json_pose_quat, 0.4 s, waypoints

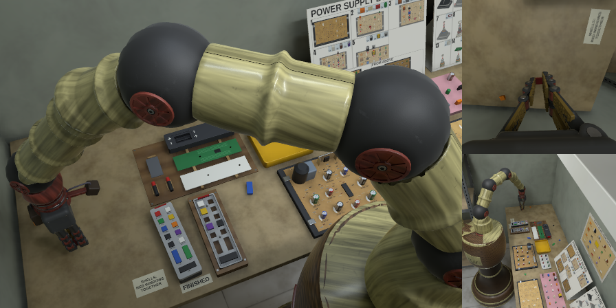R 709 -45 76, 2 0 -100, -64 77 -1, 15. Base. Camera 290 287 957, 11 -59 -80, -98 -21 2
{"arm": {"position": [0.709, -0.045, 0.076], "rotation": [0.007, -0.340, 0.940, -0.003], "gripper": 0.015}, "base": [0.000, 0.000, 0.000]}

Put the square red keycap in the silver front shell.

{"arm": {"position": [0.622, -0.108, 0.103], "rotation": [0.004, -0.554, 0.833, -0.001], "gripper": 0.012}}
